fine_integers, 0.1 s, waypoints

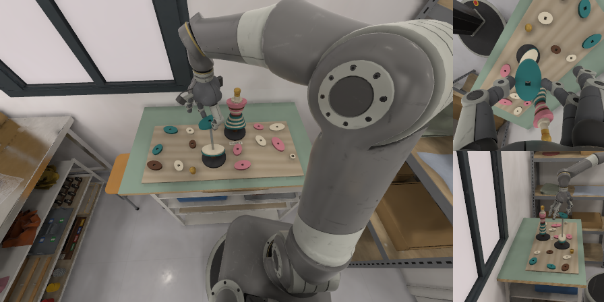R 456 327 290, 0 0 -100, 66 75 0, 51, tips 0 -39 176, 30 94 176, 0 35 178, -30 96 176. Base. Camera 10 171 768, 55 11 -83, 19 -98 0
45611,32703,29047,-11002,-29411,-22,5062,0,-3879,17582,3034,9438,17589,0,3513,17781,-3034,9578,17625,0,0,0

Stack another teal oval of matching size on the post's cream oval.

45602,32716,27892,-11083,-29378,-83,3669,0,-3078,17447,3034,9401,17605,0,2333,17501,-3034,9628,17563,0,0,0
